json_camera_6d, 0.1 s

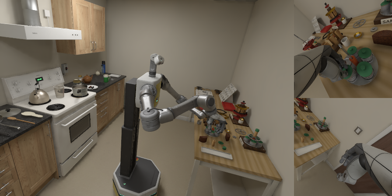R 432 211 1003, -9 92 37, 100 8 5, 33, tips 15 26 134, 25 75 135, 7 75 135, -11 43 71. L 669 306 1695, -8 92 38, -72 21 -67, 5, tips 17 -39 134, 26 -59 135, 7 -62 135, -11 -47 60. Base. Camera 1772, 9 -92 -37
{"right": {"position": [0.432, 0.211, 1.003], "rotation": [-0.020, -0.376, 0.926, 0.996, 0.078, 0.053], "gripper": 0.033, "thumb": [0.015, 0.026, 0.134], "index": [0.025, 0.075, 0.135], "middle": [0.007, 0.075, 0.135], "ring": [-0.011, 0.043, 0.071]}, "left": {"position": [0.669, 0.306, 1.695], "rotation": [0.692, 0.328, -0.644, -0.717, 0.207, -0.665], "gripper": 0.005, "thumb": [0.017, -0.039, 0.134], "index": [0.026, -0.059, 0.135], "middle": [0.007, -0.062, 0.135], "ring": [-0.011, -0.047, 0.060]}, "base": [0.000, 0.000, 0.000]}

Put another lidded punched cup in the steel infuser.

{"right": {"position": [0.432, 0.210, 1.003], "rotation": [-0.020, -0.376, 0.927, 0.996, 0.077, 0.053], "gripper": 0.033, "thumb": [0.014, 0.026, 0.134], "index": [0.025, 0.075, 0.135], "middle": [0.007, 0.075, 0.135], "ring": [-0.011, 0.043, 0.071]}, "left": {"position": [0.668, 0.307, 1.698], "rotation": [0.692, 0.329, -0.643, -0.719, 0.231, -0.655], "gripper": 0.000, "thumb": [0.018, -0.053, 0.129], "index": [0.024, -0.053, 0.132], "middle": [0.006, -0.055, 0.132], "ring": [-0.011, -0.047, 0.060]}, "base": [0.000, 0.000, 0.000]}
